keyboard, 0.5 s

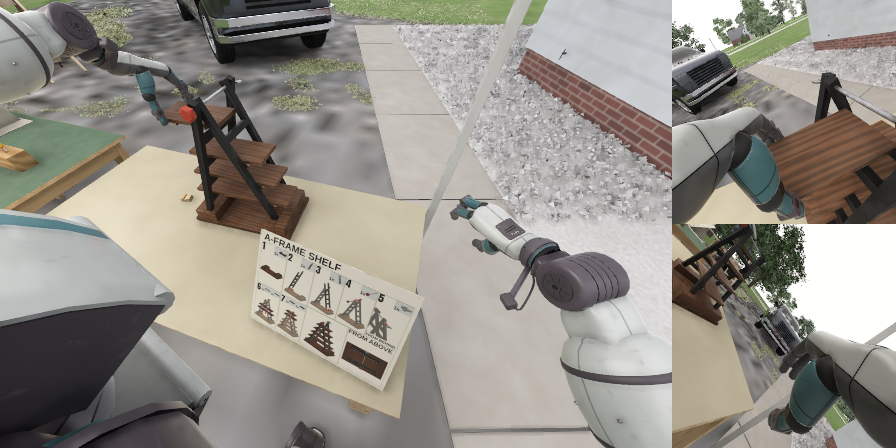R 340 488 394, 10 79 60, -47 -49 73, 64, tips 21 16 153, 34 100 154, 9 100 154. L -487 349 747, 19 98 -4, -28 1 -96, 102, tips 22 1 153, 29 -122 155, 6 -122 154. Base. Head 34 50. Camera 1476, 0 77 64, 100 0 0

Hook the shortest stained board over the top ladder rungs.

L> d31 f2 s9 l1 x15
